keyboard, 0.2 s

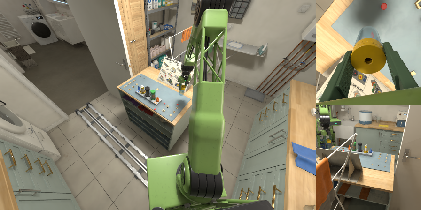R 246 730 835, 0 100 0, -91 0 -41, 50. Base. Head -8 50. Camera 1759, 0 77 64, 100 0 0

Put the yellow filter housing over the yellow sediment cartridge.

> a47 r10 w11 q15 x10
